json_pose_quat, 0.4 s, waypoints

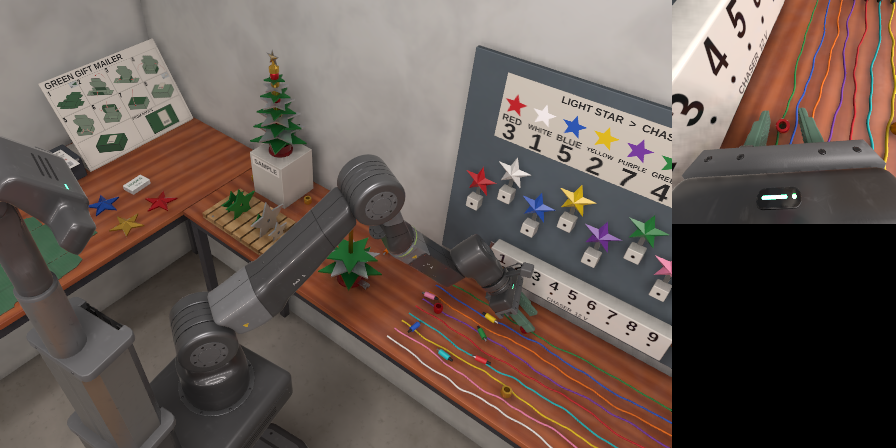R 567 -530 51, 14 -69 -71, -98 -19 0, 40. Base. Camera -365 -581 1112, 62 39 -68, 53 -85 0
{"arm": {"position": [0.567, -0.530, 0.051], "rotation": [0.240, 0.714, -0.587, 0.296], "gripper": 0.040}, "base": [0.000, 0.000, 0.000]}

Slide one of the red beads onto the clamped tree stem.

{"arm": {"position": [0.571, -0.525, 0.019], "rotation": [0.240, 0.715, -0.586, 0.296]}}
